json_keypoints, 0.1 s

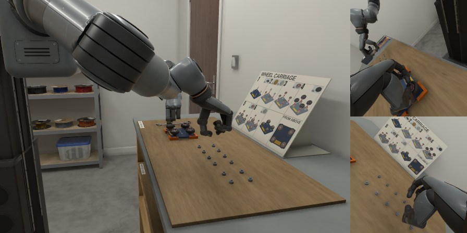R 509 -109 999, 0 0 -100, 98 19 0, 8, tips 17 29 108, 25 64 109, 6 43 75, -13 40 66. L 435 238 950, 2 0 -100, 18 98 0, 1, tips 17 -33 107, 25 -57 109, 6 -45 63, -14 -43 56. Base. Camera 243 -835 1243, 19 95 -23, 98 -19 0
{"right": {"points": [509.3, -109.0, 1118.6, 495.3, -112.0, 998.7, 523.0, -106.5, 998.6], "thumb": [17.3, 28.8, 107.9], "index": [25.5, 63.7, 109.2], "middle": [5.6, 43.5, 74.6], "ring": [-13.1, 40.3, 66.4]}, "left": {"points": [433.0, 238.3, 1069.9, 436.9, 248.8, 950.0, 433.1, 228.0, 949.9], "thumb": [17.0, -33.1, 106.9], "index": [24.8, -56.6, 108.9], "middle": [5.6, -44.8, 63.1], "ring": [-13.5, -42.6, 56.5]}, "base": [0.0, 0.0, 0.000]}

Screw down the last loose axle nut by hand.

{"right": {"points": [510.5, -109.9, 1118.1, 496.1, -112.8, 998.2, 524.1, -107.3, 998.0], "thumb": [16.6, 28.1, 108.0], "index": [24.9, 63.8, 109.1], "middle": [5.6, 43.5, 74.7], "ring": [-13.2, 40.3, 66.5]}, "left": {"points": [434.2, 236.4, 1068.8, 442.4, 243.2, 948.8, 429.7, 227.8, 948.8], "thumb": [18.9, -42.3, 103.2], "index": [23.8, -47.8, 103.9], "middle": [5.6, -44.8, 63.0], "ring": [-13.4, -42.3, 56.5]}, "base": [0.1, 0.0, 0.000]}
